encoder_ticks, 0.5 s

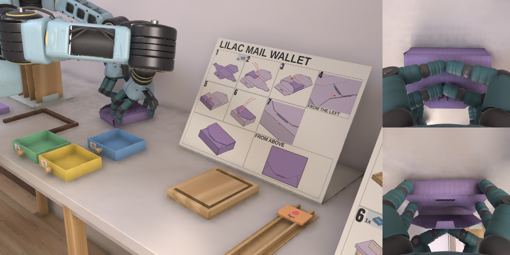R joints 89 64 -106 118 95 -50 -120, 429 -144 33, 10 46 -88, -98 20 0, 91, tips 19 -54 131, 19 54 131, -19 54 130, -19 -54 131. L joints 101 -2 -113 78 -73 69 63, 442 -76 45, -1 -2 -100, 98 -20 -1, 0, tips 19 7 108, 19 -7 109, -19 -11 108, -19 3 108. Torso joints 612. Base. Camera -409 -1157 521, 68 63 -38, 68 -73 0
3061,2774,840,3390,3131,1481,688,91,19,-54,131,19,54,131,-19,54,130,-19,-54,131,3196,2026,766,2935,1219,2837,2764,0,19,7,108,19,-7,109,-19,-11,108,-19,3,108,612,0,0,2048

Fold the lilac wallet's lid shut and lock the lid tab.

3052,2800,844,3394,3149,1496,654,91,19,-54,131,19,54,131,-19,54,131,-19,-54,132,3179,1999,753,2910,1208,2833,2769,0,19,6,107,19,-5,108,-19,-10,107,-19,1,108,612,0,0,2048
